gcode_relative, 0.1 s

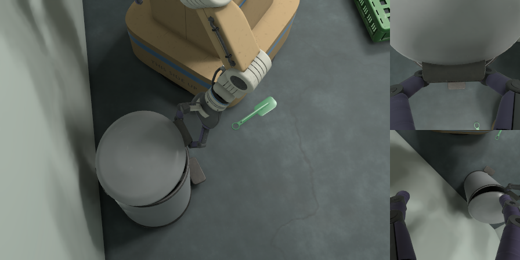R 409 -16 688, 0 0 -100, 0 100 0, 126, tips 0 -74 146, 0 74 147. L 528 250 407, 53 -30 -80, -49 -87 0, 23, tips 0 20 130, 0 -20 131. Camera 835 512 1418, -31 -22 -92, -58 82 0

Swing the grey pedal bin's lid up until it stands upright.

T2 G91 G1 X6.7 Y-5.1 Z19.1 A-1.0 B-1.3 C-0.1 S22.0
